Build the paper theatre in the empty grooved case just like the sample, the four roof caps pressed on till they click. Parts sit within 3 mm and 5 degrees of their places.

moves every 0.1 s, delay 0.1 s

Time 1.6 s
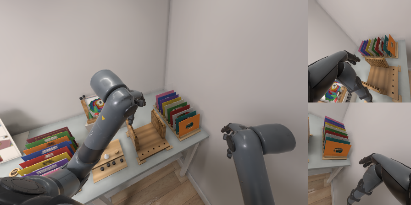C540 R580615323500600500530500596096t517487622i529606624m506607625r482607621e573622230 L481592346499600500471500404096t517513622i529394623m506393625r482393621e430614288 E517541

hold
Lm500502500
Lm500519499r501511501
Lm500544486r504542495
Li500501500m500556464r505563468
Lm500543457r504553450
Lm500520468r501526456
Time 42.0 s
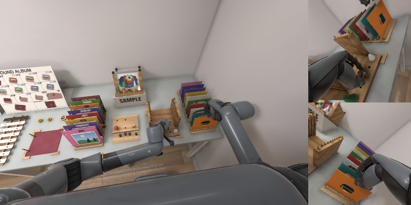C554 R578650342500600500485500599012t517532624i525562625m506562625r487540567e587611229 L516681328500600501456501410011t516474624i525436625m506456567r487459560e428613262 E492555

L500491500t501505500i501493500m500500503r500500503
L498482498t501504500m500500505r500501505
L491475491500499500500t501502500m500500506r500501505
L481472483501499501500i500499500m500500505r500500504
L471470478501499502500
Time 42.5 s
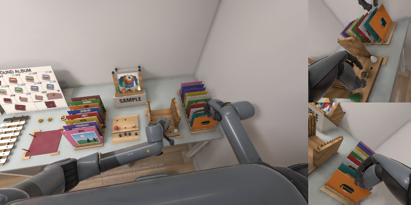C554 R578650342500600500485500599012t517532624i525562625m506562625r487540567e587611229 L514674326501600501457501410019t517478624i526429625m506456571r487460564e425613261 E492555

L463470477502498503500e463490483
L457473482502498503500m500500501r500500501
L453477489501498504500
L450483497501498504500
L448489504502498504500
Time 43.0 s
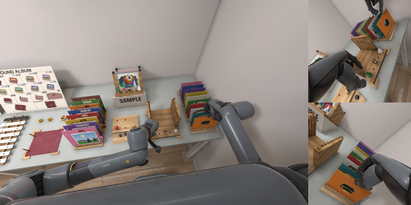C554 R578650342500600500485500599012t517532624i525562625m506562625r487540567e587611230 L494659317496600504459502409019t517478624i526429625m506456575r487460566e406607252 E492555

L447496510502498503500e466474489
L448502513501498503500
L450509516501498503500
L451514518502499503500
L452518520502499503500
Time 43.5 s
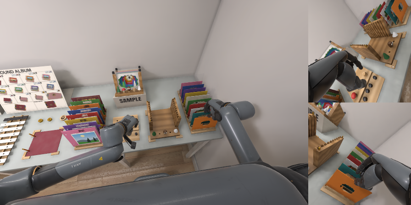C554 R578650342500600500485500599012t517532624i525562625m506562625r487540567e587611230 L467658322490599507462503407019t517478624i526429625m506456575r487460567e389595245 E492555

L455521519502498502500
L457524518501498502500e494491498
L461525517501499502500e497495501
L472526512501499501500e502503500
L485525506e506509499
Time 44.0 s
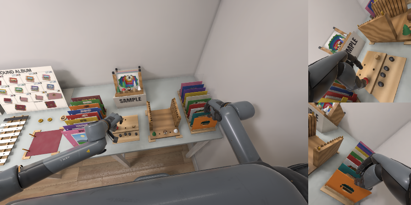C554 R578650342500600500485500599012t517532624i525562625m506562625r487540567e587611230 L442670332486599509464503407019t517478624i526429625m506456575r487460567e385589243 E492555

L494521503e507510499
L498517501e507510499
L500510500e505506499
Le502502499
L500500500
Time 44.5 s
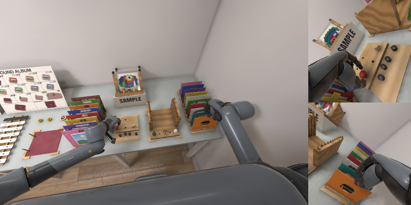C554 R578650342500600500485500599012t517532624i525562625m506562625r487540567e587611230 L438680334486599509465504406019t517478624i526429625m506456575r487460567e388593243 E492555

hold
L500500500
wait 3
L500501500501500500500t500495500i499506500
hold
L500501500t500495500i499506500
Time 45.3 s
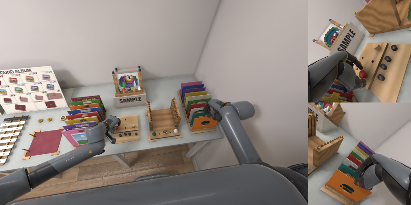C554 R578650342500600500485500599012t517532624i525562625m506562625r487540567e587611229 L438680334486598510465505406016t517476624i525432625m506456575r487460567e388594242 E492555

Lt500496500i499507500
Lt500501500i500502500
L500499500t501496499i500506498m500500499r500500499
L500494500500500501500t501491498i499509497m500500497r500500497
L501487499t501487497i499511496
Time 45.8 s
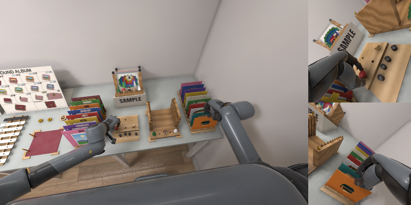C554 R578650342500600500485500599012t517532624i525562625m506562625r487540567e587611229 L438680334485598510465505406011t517474624i525437625m506456574r487460566e388594242 E492555

L505479493m500500497r500500497
L511475485t502487497i499512496m500500497r500500497
L523475477m500500497r500500497
L534477474m500500497r500500497e499500494
L543479476m500500497r500500497
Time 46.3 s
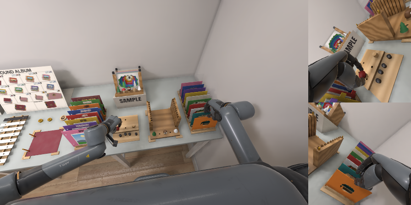C554 R578650342500600500485500599012t517532624i525562625m506562625r487540567e587611230 L445668326485598511465505406009t515473623i525438625m506456569r487460561e385590239 E492555

L547482481
L552485484m500500497r500499498
L553488487
L553492491e530526516
L554495494t504488497m500499498r500499499
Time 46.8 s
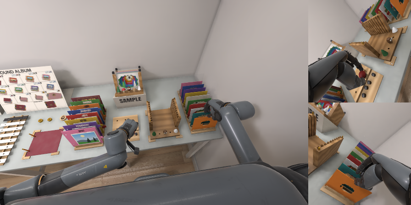C554 R578650342500600500485500599012t517532624i525562625m506562625r487540567e587611230 L472660317485598511465505406009t515473623i525438625m506456565r487459558e393600241 E492555

L554499498499501500500
L555504502
L551512508e543518521
L545520513e540513521
L531528518500500499500e532508517
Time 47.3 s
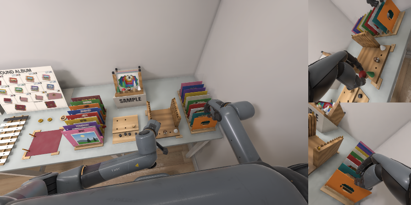C554 R578650342500600500485500599012t517532624i525562625m506562625r487540567e587611230 L500663319485598510464504407010t517473623i525438625m506455564r487458557e415613251 E492555

L517532520e523504512
L507528515e514501507
L501520507e506500502
L499512502e502500500
Le500501500
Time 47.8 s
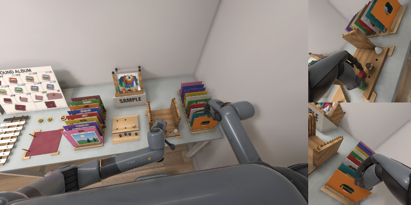C554 R578650342500600500485500599012t517532624i525562625m506562625r487540567e587611229 L508676326485598509465504407010t517473623i525438625m506455564r487458557e427615257 E492555

L500501500
hold
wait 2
L499501500
L499503501500500499500
L499505501
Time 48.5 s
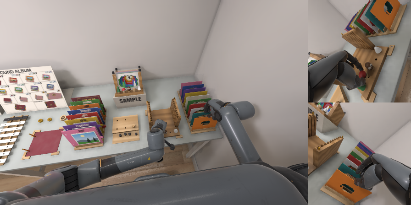C554 R578650342500600500485500599012t517532624i525562625m506562625r487540567e587611230 L507677326486598510464504407010t517473623i525438625m506455564r487458557e427615257 E492555

L499506500
L500507500
L501507500
L500504500
hold
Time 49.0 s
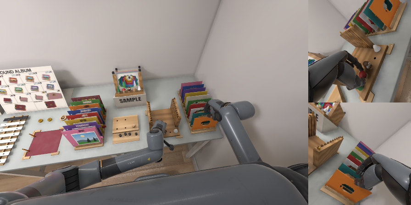C554 R578650342500600500485500599012t517532624i525562625m506562625r487540567e587611230 L507680326486599510464504407010t517473623i525438625m506455564r487458557e428615257 E492555

hold
hold
Lt501491498i499509497
Lt501497499i500503499
Lt500501500i500499500
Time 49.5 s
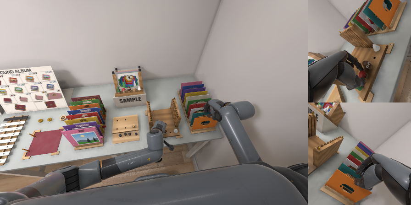C554 R578650342500600500485500599012t517532624i525562625m506562625r487540567e587611230 L507681326486599510464504407010t516473623i525437625m506455564r487458557e427615257 E492555

L500499500t500501500i500499500
Lt500502500i500498500
L500498500t500502500i500498500
L500491499t500504500i500497500
L499482496t500502500i500496500m500501503r500501503
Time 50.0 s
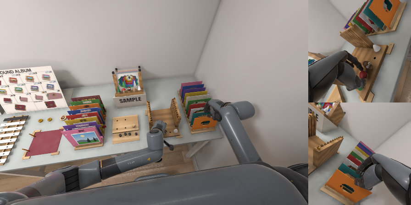C554 R578650342500600500485500599012t517532624i525562625m506562625r487540567e587611229 L507680326486599510465504407015t516476623i525434625m506455564r487458557e427615257 E492555

L496474487499499498500t500501500m500500506r500501505
L490470477498499497500m500500506r500502506e479497487
L474474477498499496500m500500506r500501506e466492483
L458483483497499496500m500501505
L449493495497499496500m500501504r500500503
